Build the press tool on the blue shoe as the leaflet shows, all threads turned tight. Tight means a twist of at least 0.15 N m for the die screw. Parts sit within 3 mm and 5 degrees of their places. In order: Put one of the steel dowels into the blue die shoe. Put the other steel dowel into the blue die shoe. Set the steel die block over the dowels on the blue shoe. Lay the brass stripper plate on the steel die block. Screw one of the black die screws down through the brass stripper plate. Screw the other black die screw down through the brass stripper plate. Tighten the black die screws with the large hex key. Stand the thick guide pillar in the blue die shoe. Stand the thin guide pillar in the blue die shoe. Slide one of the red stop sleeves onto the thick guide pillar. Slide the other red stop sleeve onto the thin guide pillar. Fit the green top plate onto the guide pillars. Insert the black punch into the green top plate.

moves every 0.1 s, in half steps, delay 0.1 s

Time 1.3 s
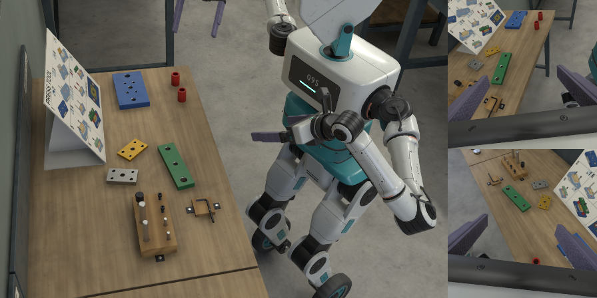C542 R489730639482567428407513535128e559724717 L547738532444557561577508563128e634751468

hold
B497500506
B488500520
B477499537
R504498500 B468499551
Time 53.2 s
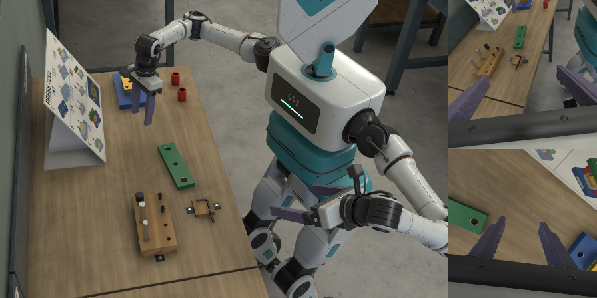C542 R450786591491599493435499576063e488737661 L556738467448557563580508559128e648743445

R533494377503476497500
R533494377503476497494e457502383
R535496376505476496500e466482384
R535494376503476497493e476472386
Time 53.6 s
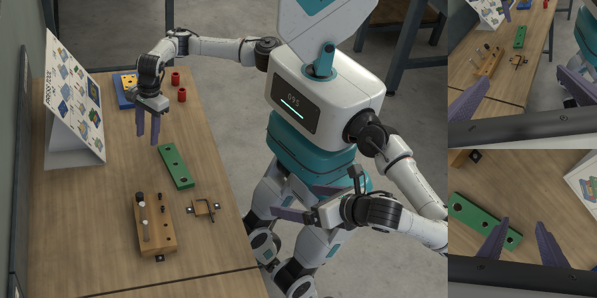C542 R457785564496600495422500562050e476740637 L556738467448557563580508559128e649743445

R535494376503476497500e486466383
R533494377504476498494e496464383
R530498385502476499500e507476387
R529504396502480499500e516488396
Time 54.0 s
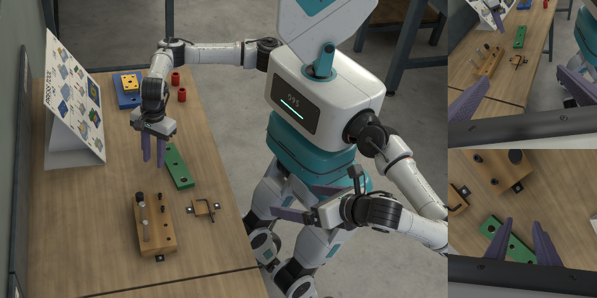C542 R465783536499600498412500547037e473733610 L556738467448557563580508559128e649743445

R522512419502484499500
R513516443500488500500
R506516471
R503514488500498500497
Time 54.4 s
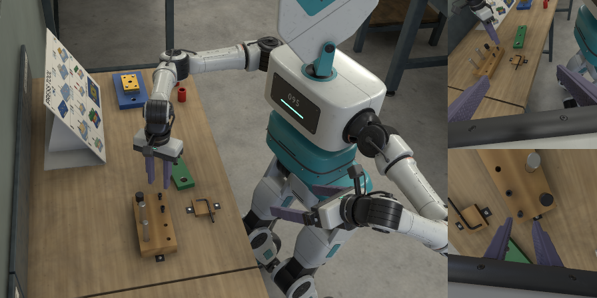C542 R470785518500600501406500535037e476731592 L556738466448557563580508559128e649743445

R501508497
hold
hold
hold
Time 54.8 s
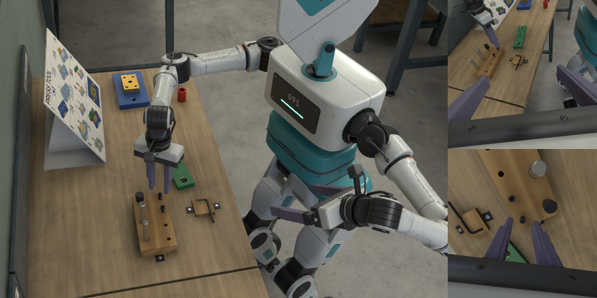C542 R470787517500600501406500534034e477732590 L556738467448557563580508559128e649743445

hold
hold
R500508500
R500516500
R500524500
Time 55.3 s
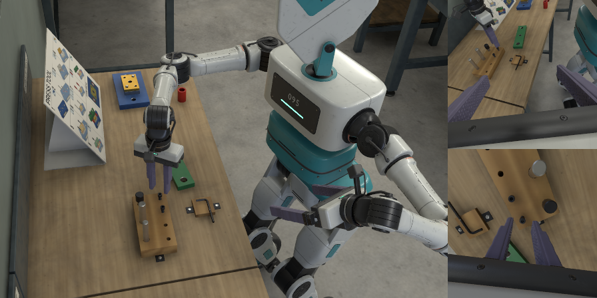C542 R470788517500600500406500535034e477733590 L556738467448557563580508559128e649743445

R500530500
R500526500
R500518500
hold
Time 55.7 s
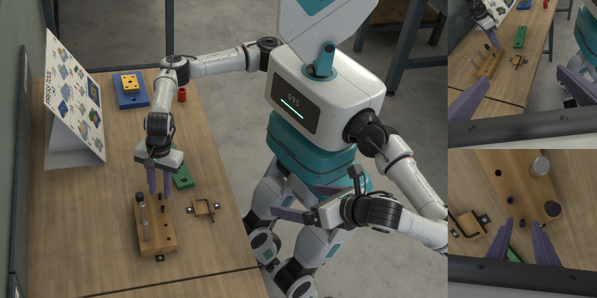C542 R470793517500600501406500535034e477735590 L556738467448557563580508559128e649743445

R500502500
R500500500498500501465
hold
hold
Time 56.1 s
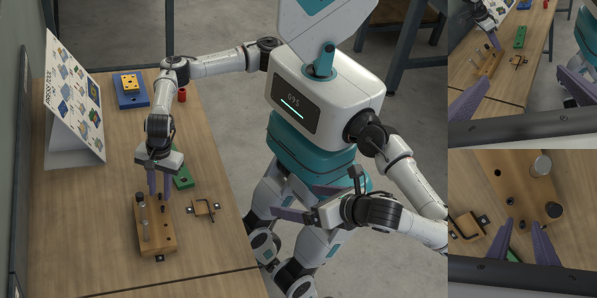C542 R470795517500600500406500535034e477736591 L556738467448557563580508559128e649743445

hold
hold
hold
hold
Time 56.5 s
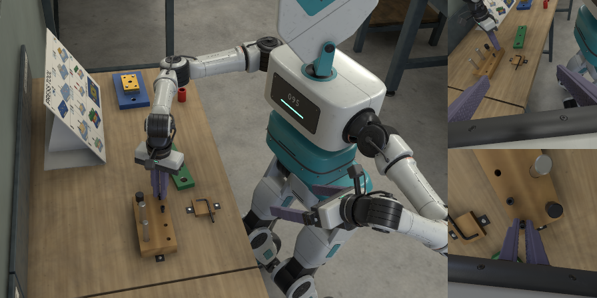C542 R470795517500600500406500535011e477736591 L556738467448557563580508559128e649743445

hold
R500492500
R500482500
R500470500
R499460503
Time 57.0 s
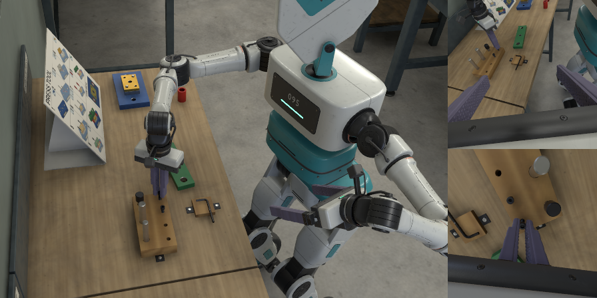C542 R470792517500600500406500535011e477735591 L556738467448557563580508559128e649743445

R494454516
R489456534502502499500
R482468561
R475480584500502500500e482486581
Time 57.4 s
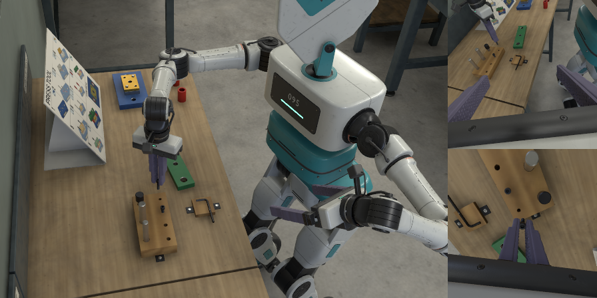C542 R469783522500600500406500535011e476731594 L556738467448557563580508559128e649743445

R468490607499504498500e484486609
R463496621501504497500e492492616
R461500626502504499500
R461502626502504499500
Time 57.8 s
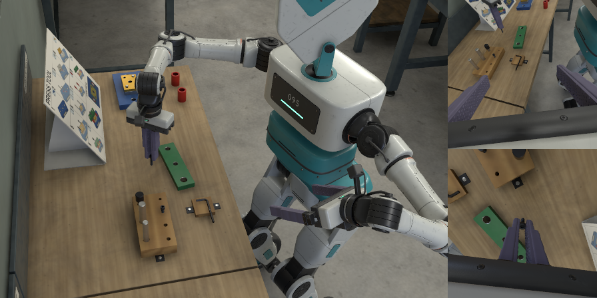C542 R461781546500600499407500538011e473728616 L556738467448557563580508559128e649743445

R463502625502504499500
R464502627502504499500
R461500626
R461498626502504499500
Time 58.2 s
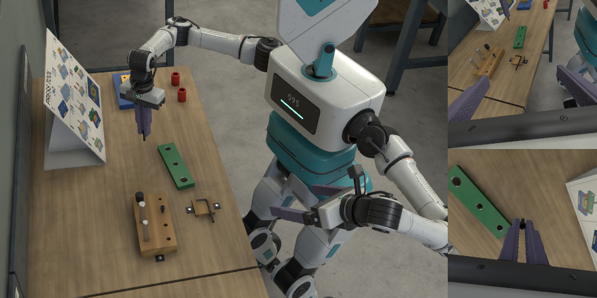C542 R453781574500600499409500540011e477730640 L556738467448557563580508559128e649743445

R461500626
R461500626501504502500
R461500626501504502500
R463500625502504499500
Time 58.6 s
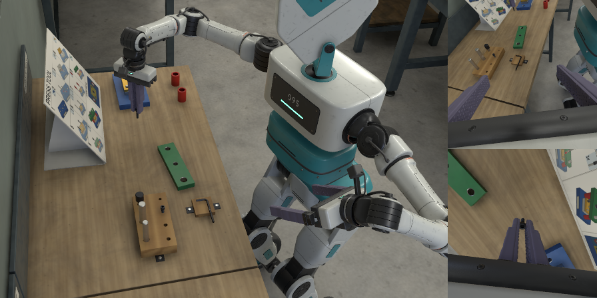C542 R444781602500600499410500543011e486731659 L556738467448557563580508559128e649743445

R462500623502504499500
R460500624500504500500
R461500626501504502500
R461500626503504501500
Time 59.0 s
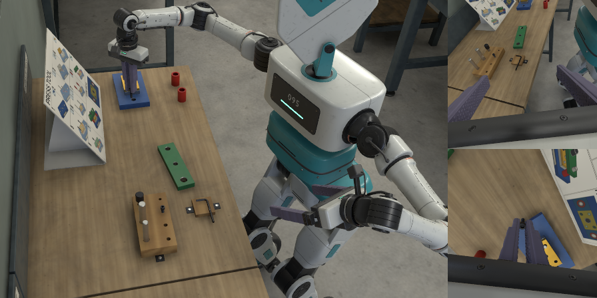C542 R436781629501600499411501546011e495731670 L556738467448557563580508559128e649743445

R461502621503504501500
R464504613501504502500
R471508595
R478510572503502501500
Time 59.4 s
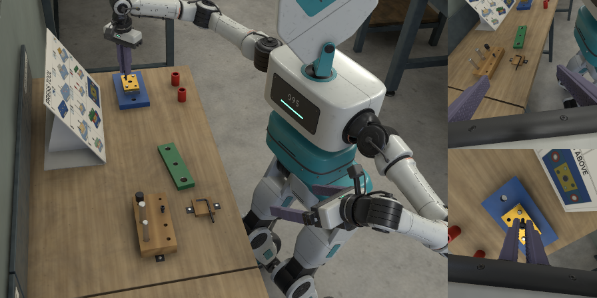C542 R428782655500600499412501548011e499731674 L556738467448557563580508559128e649743445

R485512544
R492510521
R497506508
hold
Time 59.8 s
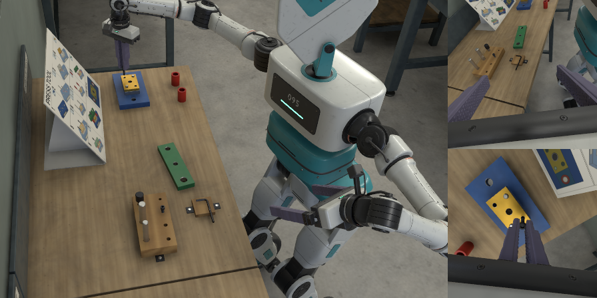C542 R426784664500600500413500549011e499731674 L556738467448557563580508559128e649743445

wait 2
R500502500
R498506501
R497510499
R499512498
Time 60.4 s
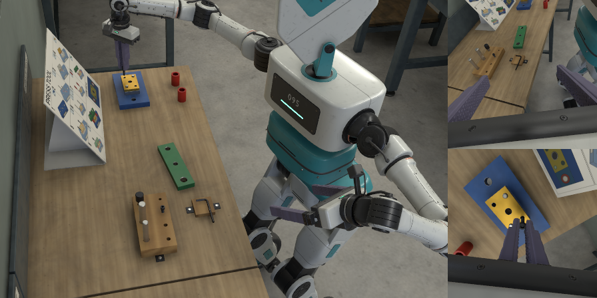C542 R426785664500600500413500549011e499731674 L556738467448557563580508559128e649743445

R500512500
R500510500
R500510500498500501500
R500512500
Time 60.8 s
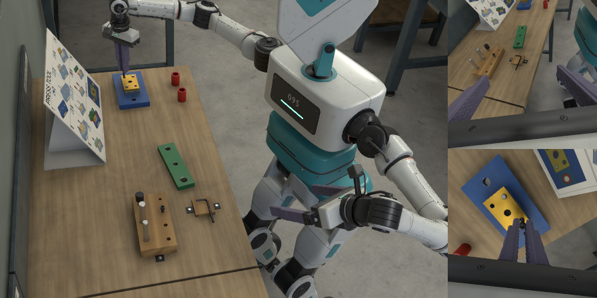C542 R425787664500600500413500549011e499732674 L556738467448557563580508559128e649743445

R500512500
R500512500
R500512500
R500512500
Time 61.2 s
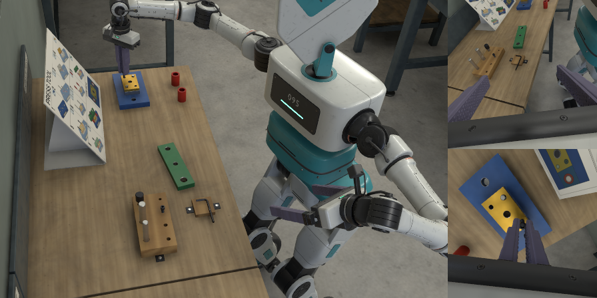C542 R425790664500600500413500549011e499732674 L556738467448557563580508559128e649743445

R500510500
R500510500
R500510500
R500510500
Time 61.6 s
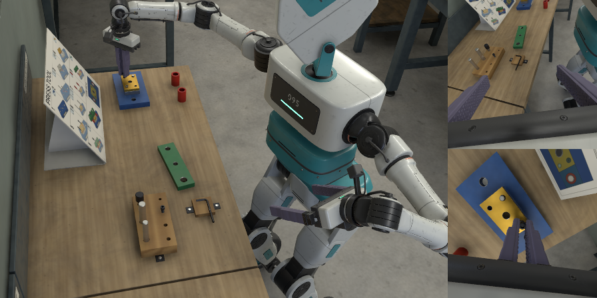C542 R425792664500600500413500549011e500732675 L556738467448557563580508559128e649743445

R500510500
R500508500
R500510500
hold
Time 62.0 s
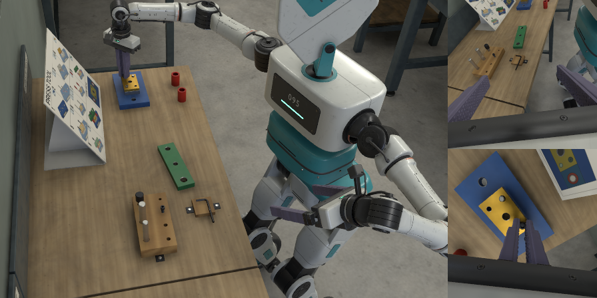C542 R425793664499600500413500549011e500732675 L556738466448557563580508559128e649743445

R498502501
hold
hold
hold
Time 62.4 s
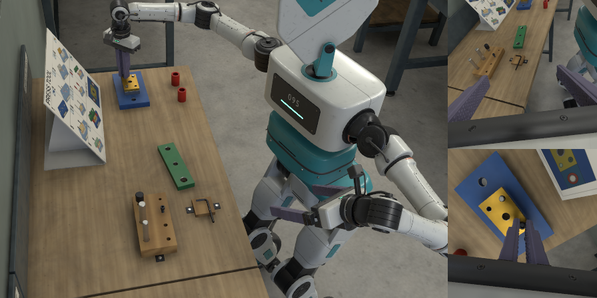C542 R425793664500600500413500549011e500732675 L556738467448557563580508559128e649743445

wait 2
R500502500500546500500
R500502500500592500500
R500502500500606500500
R500502500500608500500
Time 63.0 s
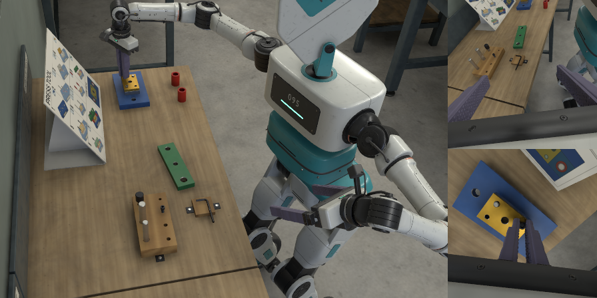C542 R425793664500600500434500575011e500732675 L556738467448557563580508559128e649743445

R500502500499608498500
R500502500499608498500
R500502500500608500500
R500502500500608500500
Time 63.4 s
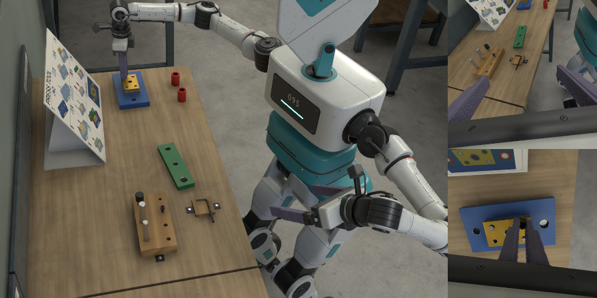C542 R425793664500600500509500600011e500733675 L556738467448557563580508559128e649743445

R500502500500608500500
R500502500500606500500
R500502500500606500500
R500502500499608498500
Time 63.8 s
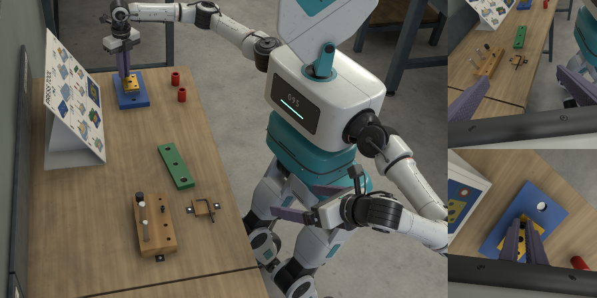C542 R425794664500600500579500562011e500733675 L556738467448557563580508559128e649743445

R500502500499608498500
R500502500500608500500
R500502500500608500500
R500502500500608500500
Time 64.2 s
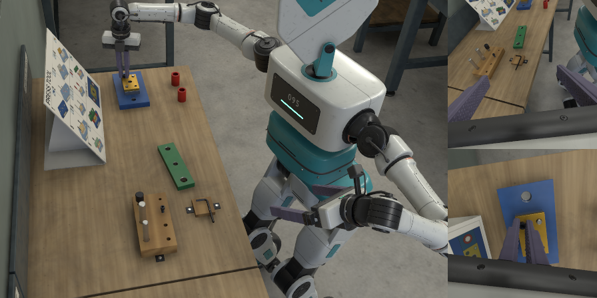C542 R425794664500600500599500485011e500733675 L556738467448557563580508559128e649743445

R500502500500608500500
R500502500499600498500
R500502500499562498500
R500502500500522500500
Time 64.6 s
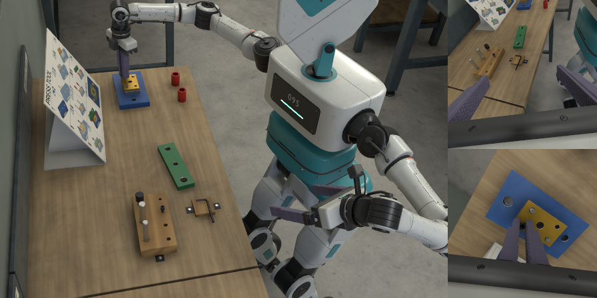C542 R425794664500600500558500419011e500733675 L556738467448557563580508559128e649743445

hold
hold
R500502500500500500510
R500502500500500500509
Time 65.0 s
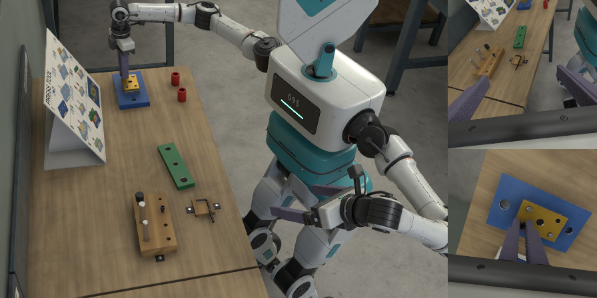C542 R425794664500600500550500413011e500733675 L556738467448557563580508559128e649743445

hold
hold
R500498500500492500500
R500498500500456500500
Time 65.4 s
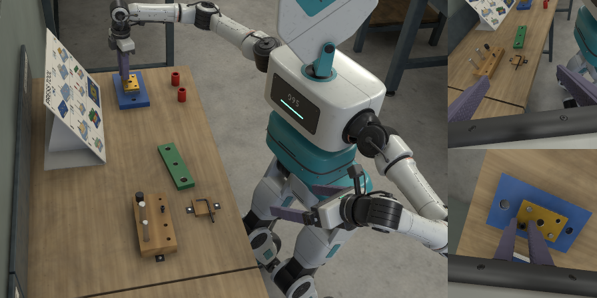C542 R426794664500600500551500414020e500733675 L556738467448557563580508559128e649743445

R497500499500418500500
R500502500500400500500
R500500500500396500500
R500500500500396500500
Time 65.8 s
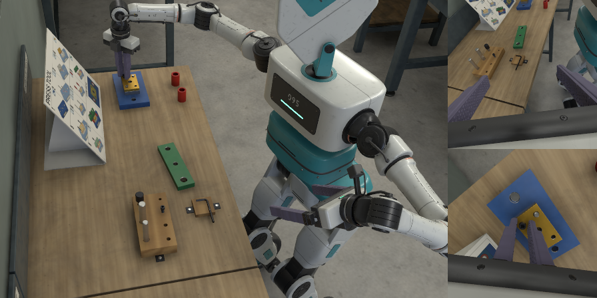C542 R425794664500600500591500458020e499733674 L556738467448557563580508559128e649743445

R500500500500396500500
R500500500501396502500
R500500500501396502500
R500500500500396500500
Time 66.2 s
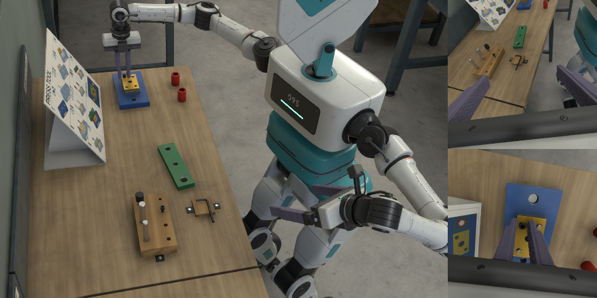C542 R425794664500600500594500535020e500733675 L556738467448557563580508559128e649743445

R500500500500396500500
R500500500500396500500
R500500500500396500500
R500500500500396500500
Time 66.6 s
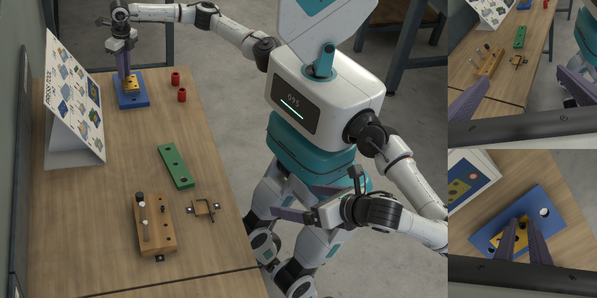C542 R425794664500600500541500591020e500733675 L556738467448557563580508559128e649743445

R498500501500398500500
R500500500500398500500
R500500500500396500500
R500500500500396500500
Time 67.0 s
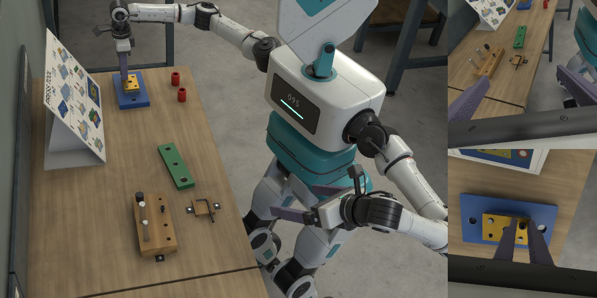C542 R425794664500600500465500594020e499733675 L556738467448557563580508559128e649743445

R500500500500396500500
R500500500500396500500
R500500500500396500500
R500500500500396500500
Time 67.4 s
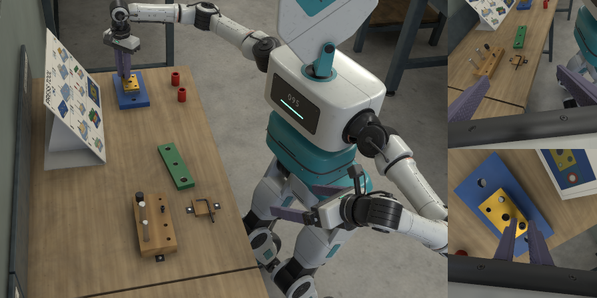C542 R425794664500600500409500541020e500734675 L556738467448557563580508559128e649743445

R500500500500396500500
R500500500500396500500
R500500500500396500500
R500500500500396500500
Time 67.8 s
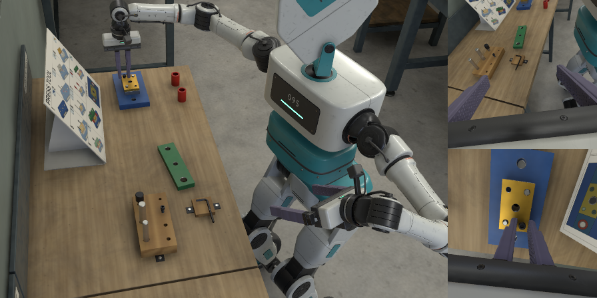C542 R425794664500600500407500465020e500734675 L556738467448557563580508559128e649743445

R500500500500398500500
R500500500500398500500
R500500500500404500500
R500500500500440500500
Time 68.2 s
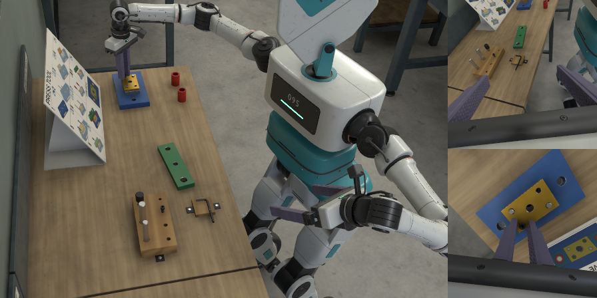C542 R425794664500600500458500409020e500734675 L556738467448557563580508559128e649743445

R500500500500478500500
hold
R500500500500500500480
hold
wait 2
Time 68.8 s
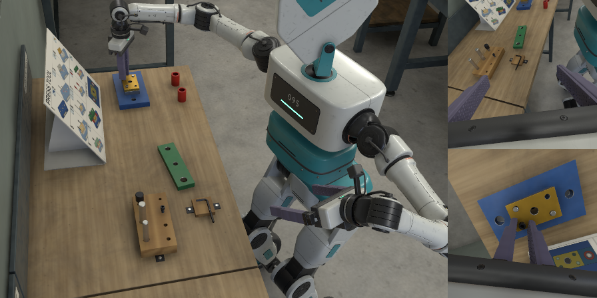C542 R425794664500600500475500403020e500734675 L556738467448557563580508559128e649743445

hold
hold
hold
hold
R500500500500544500500
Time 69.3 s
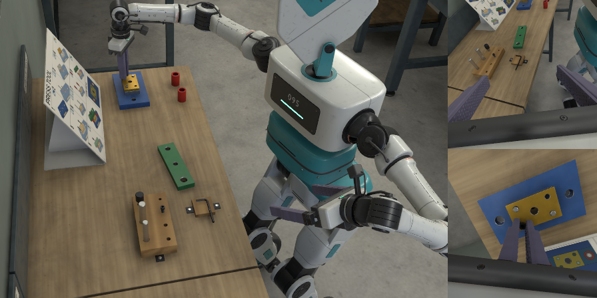C542 R425794664500600500475500403012e500734675 L556738467448557563580508559128e649743445

R500500500500588500500
R500500500500602500500
R500500500500602500500
R500500500500604500500
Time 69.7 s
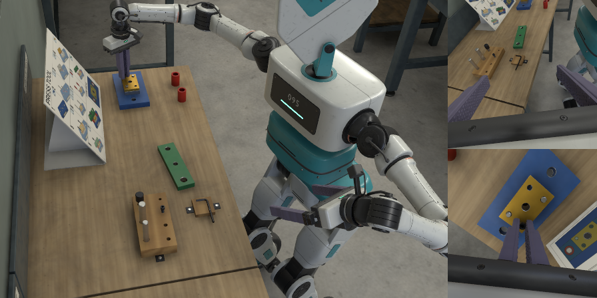C542 R425794664500600500424500435012e500734675 L556738467448557563580508559128e649743445

R500500500500604500500
R500500500500604500500
R500500500500604500500
R500500500500604500500
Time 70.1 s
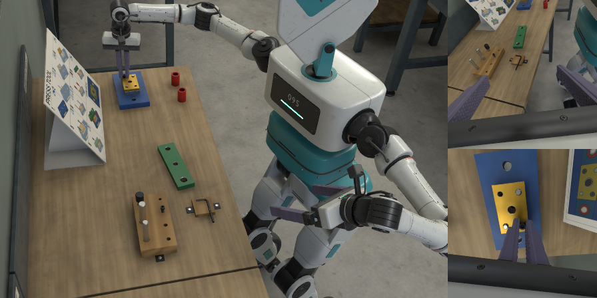C542 R425794664500600500400500508012e500734675 L556738467448557563580508559128e649743445

R500500500500604500500
R500500500500604500500
R500500500500604500500
R500500500500604500500
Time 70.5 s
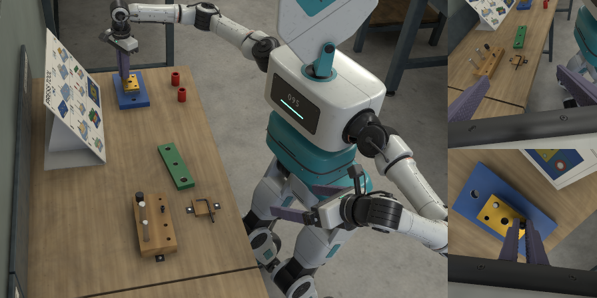C542 R425794664500600500436500577012e500734675 L556738467448557563580508559128e649743445

R500500500498604501500
R500500500498604501500
R500500500499604498500
R500500500499602498500
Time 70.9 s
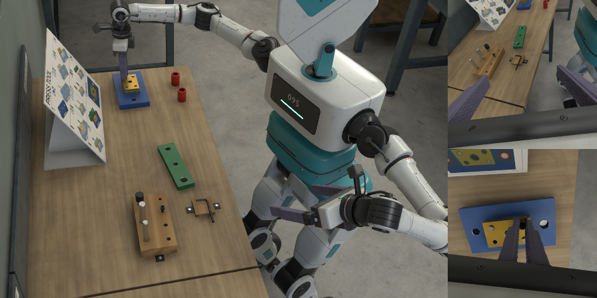C542 R425794664499600500509500600012e500734675 L556738467448557563580508559128e649743445

R500500500500602500500
R500500500500604500500
R500500500500604500500
R500500500500604500500
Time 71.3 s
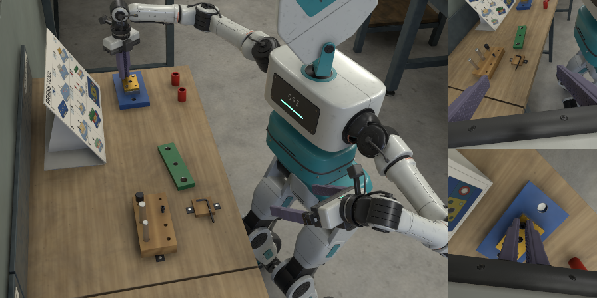C542 R425794664500600500577500564012e500734675 L556738467448557563580508559128e649743445

R500500500500604500500
R500500500500604500500
R500500500500604500500
R500500500500604500500
